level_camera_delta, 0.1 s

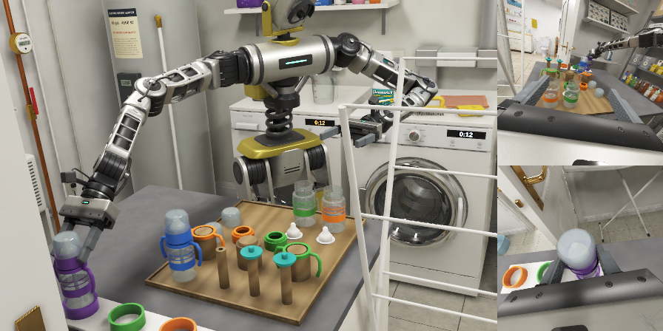R -402 511 914, -31 59 -75, -92 0 38, 57. L 221 460 1361, -72 1 -70, -70 0 72, 110. Base. Camera 655, -3 36 93, 100 8 0

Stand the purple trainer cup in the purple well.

R500505500500500500490 L500500500500500500501 B500500500
